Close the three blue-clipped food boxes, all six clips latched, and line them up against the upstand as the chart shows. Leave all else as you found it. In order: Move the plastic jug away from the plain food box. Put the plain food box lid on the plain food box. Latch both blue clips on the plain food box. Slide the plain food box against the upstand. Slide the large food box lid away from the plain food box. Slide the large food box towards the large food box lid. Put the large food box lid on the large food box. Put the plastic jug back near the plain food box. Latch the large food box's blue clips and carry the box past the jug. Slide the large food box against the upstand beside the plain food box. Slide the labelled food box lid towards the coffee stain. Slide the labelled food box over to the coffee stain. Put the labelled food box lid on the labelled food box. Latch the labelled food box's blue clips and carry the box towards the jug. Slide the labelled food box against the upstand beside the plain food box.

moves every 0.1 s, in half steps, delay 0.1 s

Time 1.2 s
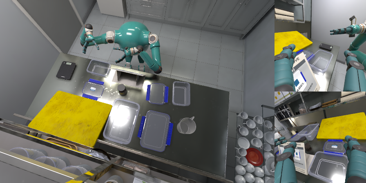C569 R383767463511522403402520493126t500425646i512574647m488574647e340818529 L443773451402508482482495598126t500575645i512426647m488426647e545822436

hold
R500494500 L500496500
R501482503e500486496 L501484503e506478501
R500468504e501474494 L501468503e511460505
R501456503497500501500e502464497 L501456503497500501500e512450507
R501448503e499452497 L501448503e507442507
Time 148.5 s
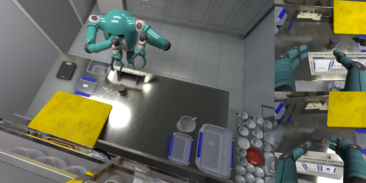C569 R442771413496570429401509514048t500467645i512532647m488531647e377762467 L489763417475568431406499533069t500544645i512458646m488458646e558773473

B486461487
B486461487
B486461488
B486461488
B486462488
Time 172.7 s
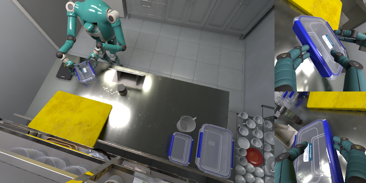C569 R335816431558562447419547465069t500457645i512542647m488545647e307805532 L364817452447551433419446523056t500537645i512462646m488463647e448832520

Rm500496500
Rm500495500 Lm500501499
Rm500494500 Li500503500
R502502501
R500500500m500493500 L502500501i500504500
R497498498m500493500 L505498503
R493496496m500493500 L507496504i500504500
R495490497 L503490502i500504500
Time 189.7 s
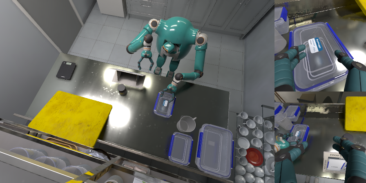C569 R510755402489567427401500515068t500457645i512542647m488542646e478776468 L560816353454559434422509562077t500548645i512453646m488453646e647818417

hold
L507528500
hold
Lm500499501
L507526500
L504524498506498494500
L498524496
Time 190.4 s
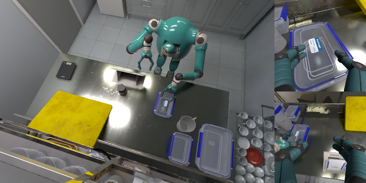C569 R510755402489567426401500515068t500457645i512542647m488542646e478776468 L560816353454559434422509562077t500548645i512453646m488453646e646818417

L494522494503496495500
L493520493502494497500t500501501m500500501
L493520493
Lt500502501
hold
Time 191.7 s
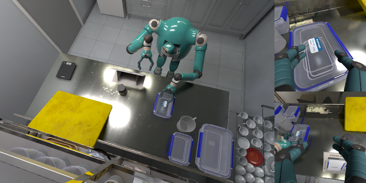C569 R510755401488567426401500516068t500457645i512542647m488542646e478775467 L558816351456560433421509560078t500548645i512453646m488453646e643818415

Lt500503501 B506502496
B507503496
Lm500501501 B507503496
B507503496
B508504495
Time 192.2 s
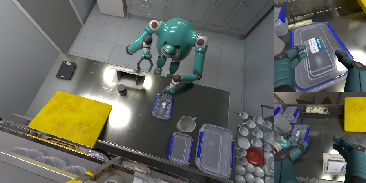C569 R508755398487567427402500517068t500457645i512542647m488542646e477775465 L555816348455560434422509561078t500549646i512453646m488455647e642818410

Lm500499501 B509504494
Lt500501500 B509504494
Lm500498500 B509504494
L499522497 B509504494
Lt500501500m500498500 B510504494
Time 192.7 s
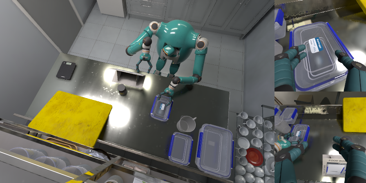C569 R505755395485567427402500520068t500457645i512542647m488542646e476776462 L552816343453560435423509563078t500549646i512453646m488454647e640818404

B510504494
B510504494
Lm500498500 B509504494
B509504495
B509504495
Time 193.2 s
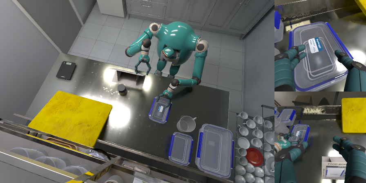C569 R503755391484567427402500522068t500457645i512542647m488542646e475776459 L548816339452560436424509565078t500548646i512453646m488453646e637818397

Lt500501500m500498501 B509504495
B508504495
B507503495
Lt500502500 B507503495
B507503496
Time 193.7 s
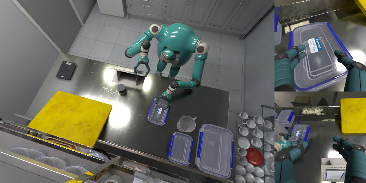C569 R501755388482567428403500524068t500457645i512542647m488542646e474776456 L545816335451560437426509566077t500547645i512453646m488452647e635818391

B506503497
Lt500503500 B504502497
Lm500499500 B504502497
hold
B502501499
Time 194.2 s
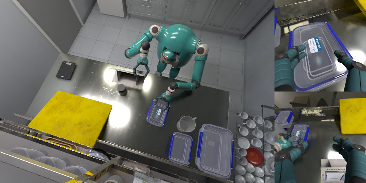C569 R499755386481567428403500525068t500457645i512542647m488542646e474775455 L543816332450560437426509567077t500547645i512453646m488452647e634818388

Lt500503500
B502501498
Lt500503500 B511504493
Lm500500501 B524510485
B534515479
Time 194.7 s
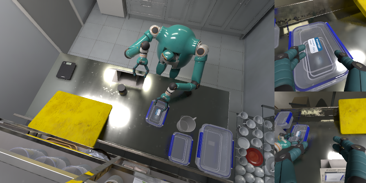C569 R497754384480566428404500527068t500457645i512542647m488542646e472775452 L539816329449560438428509569078t500548645i512453646m488452647e631818382

Lt500504501 B536516478
Lt500503501 B529512483
B514505491
Lm500499500
hold
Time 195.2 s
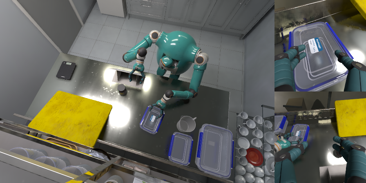C569 R490755374476567430405500532068t500457645i512542647m488542646e469776445 L529816317445560441431509572077t500547646i512453646m488452647e624818367

hold
Lm500501500
L501522498503500495500
Lt500504500
hold
Lm500501500
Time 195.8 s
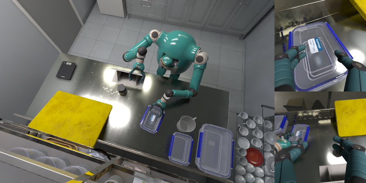C569 R490755375476567429405500532068t500457645i512542647m488542646e469775445 L529816318445560441431509572078t500548646i512453646m488453647e624818367

hold
L499502497500500500500t500504500
L499506486500498500500
L500512469500496500500
L503516445501494498500
L506518424501492498500t500499499
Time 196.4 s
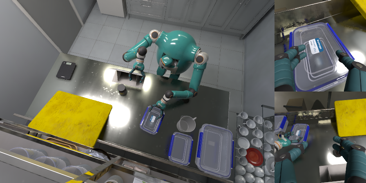C569 R490754375476566429405500532068t500457645i512542647m488542646e469775445 L529816312446559439430508571081t500552646i512453646m488455646e623817366

L509520412501488498500m500498500
L510522407502488497500t500497500m500497500
L510524407504488498500
L511524406504488498500t500496501m500497501
L511524409502488497500t500496501m500497501
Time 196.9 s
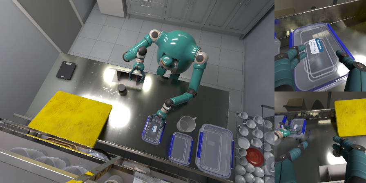C569 R490755375476567429405500532068t500457645i512542647m488542646e469775445 L531816288452559435423508564080t500551645i512453646m488454646e618809362

L512526411502488497500t500495501
L510526429502490497500
L509526451502492497500m500498501
L508526472t500496500
Lt500496500
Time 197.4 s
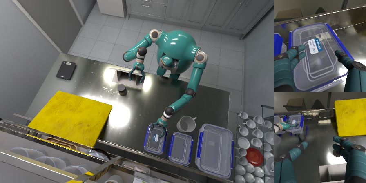C569 R490755375476567429405500532068t500457645i512542647m488542646e469776445 L532816273456558432419508559079t500549646i512453646m488452647e613802359

L505526491
hold
Lm500500501
Lm500501500
L506526490
L507526485
L506528478
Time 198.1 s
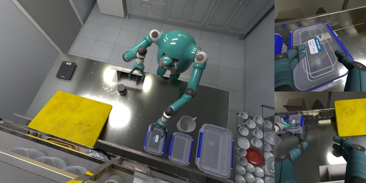C569 R490755375476567429405500532068t500457645i512542647m488542646e469776445 L532816272456558431419508559079t500549645i512453646m488452646e613802359

L504528474502500497500t500496500m500502500
L502528473
L501528475t500496501m500503501
L501528479
L500528484
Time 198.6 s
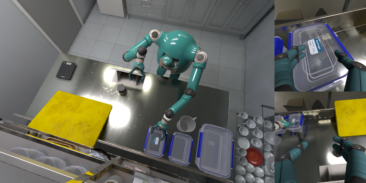C569 R490755375476567429405500532068t500457645i512542647m488542646e469776445 L532816268455558432420508559078t500548645i512453646m488452646e610798358

L501528487m500503501
hold
hold
hold
L500510496501500498500
L503514495502498497500
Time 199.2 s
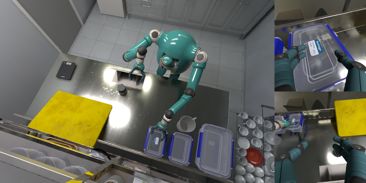C569 R490755375476567429405500532068t500457645i512542647m488542646e469776445 L531816267455558432420508559077t500547646i512453646m488452647e610798357

L506500501t500497500
L509480515m500502500
L515454533503500499500m500501500
L522434549t500502499m500499499
L534432563503502499500t500503499
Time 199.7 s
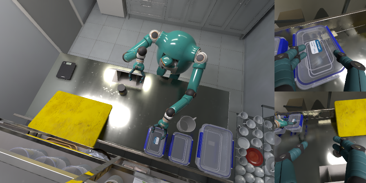C569 R490754375476566429405500532068t500457645i512542647m488542646e469775445 L535806273456559432420508559074t500545646i512453646m488455647e614799357

L545432572505504499500t500503500e549508492
L555436576507504500500m500499500e552502492
L562436575507504500500
L562434575508506498500
L561438572508506498500
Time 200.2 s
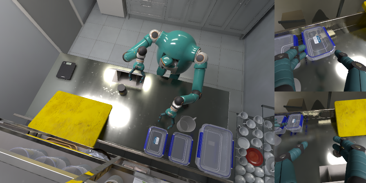C569 R490754375476567429405500532068t500457645i512542647m488542646e469775445 L550787294454562437422506562078t500548646i512453646m488453646e627800355

L555446564507504500500
L545456553505504499500
L531468538504502498500
L519482523504502498500
L508494510
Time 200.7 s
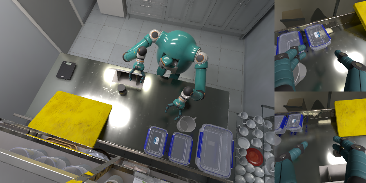C569 R490755375476567429405500532068t500457645i512542647m488542646e469775445 L560776307453565440424504565078t500548646i512453646m488453646e632798353

hold
hold
hold
hold
hold
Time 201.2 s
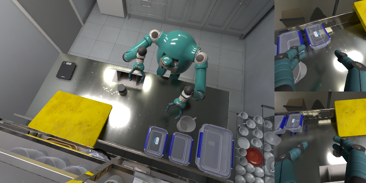C569 R490755375476567429405500532068t500457645i512542647m488542646e469775445 L561776307453565441424504565078t500548646i512453646m488453646e632797353

hold
hold
hold
hold
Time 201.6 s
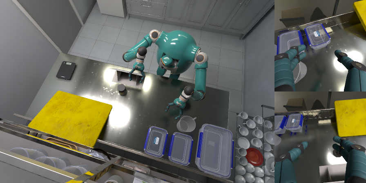C569 R490755375476567429405500532068t500457645i512542647m488542646e469775445 L561776307453565441424504565078t500548646i512453646m488453646e632797353

hold
hold
L500502500
done
